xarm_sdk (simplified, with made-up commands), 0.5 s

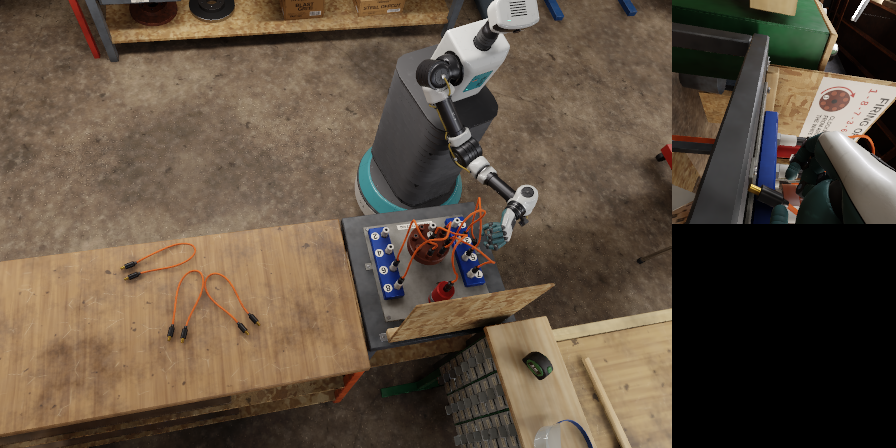R 625 -271 888, -22 -88 -42, 88 -37 31, 16, tips 17 25 106, 17 69 108, 6 43 74, -10 40 66, -21 39 60. Base. Camera 989 -1170 2387, -36 28 -89, 44 89 10
arm.set_servo_cartesian([625.0, -270.8, 888.1, 143.4, 58.4, 34.8])
arm.set_gripper_position(141)
arm.move_thumb(17.1, 25.1, 105.9)
arm.move_index(17.2, 68.6, 107.5)
arm.move_middle(6.2, 43.4, 74.1)
arm.move_ring(-10.0, 40.2, 66.2)
arm.move_little(-20.9, 38.8, 59.8)
base.move(0.0, 0.0, 0.0)

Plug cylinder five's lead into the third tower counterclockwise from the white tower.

arm.set_servo_cartesian([617.2, -296.6, 876.0, 141.6, 57.3, 34.7])
arm.move_thumb(17.0, 25.0, 105.9)
arm.move_index(17.2, 68.5, 107.5)
arm.move_middle(6.3, 43.6, 73.9)
arm.move_ring(-10.1, 40.6, 65.3)
arm.move_little(-20.6, 38.6, 59.8)
base.move(0.1, 0.0, 0.0)
